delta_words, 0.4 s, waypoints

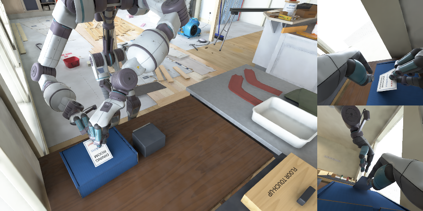R -262 606 544, 57 41 -71, 8 -89 -45, 0, tips 22 51 152, 25 66 155, 9 56 79. L -202 560 488, -9 97 -23, 36 24 90, 0, tips 22 -46 153, 25 -70 155, 8 -54 93. Base. Camera 736, 2 61 79, 100 -3 0

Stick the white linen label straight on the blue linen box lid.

R left 1 down 4 away 2 tipaway 2 tipleft 2 open 1t501508498i502491496m500500500 L left 3 down 10 near 2 tipaway 0t499501501i500500500m501500500 B500500500
